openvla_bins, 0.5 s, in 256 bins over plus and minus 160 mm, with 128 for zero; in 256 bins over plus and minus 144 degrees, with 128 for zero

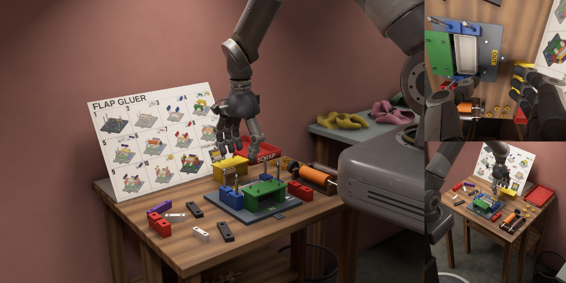R 83 23 1266, 3 94 33, -60 -25 76, 67, tips 0 -46 176, 30 44 178, 0 44 178, -30 44 178. Base. Camera 547, -4 -95 -32

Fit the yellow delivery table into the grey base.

106 126 192 128 127 128 113 128 128 128 128 128 128 128 128 128 128 128 128 128 128 128
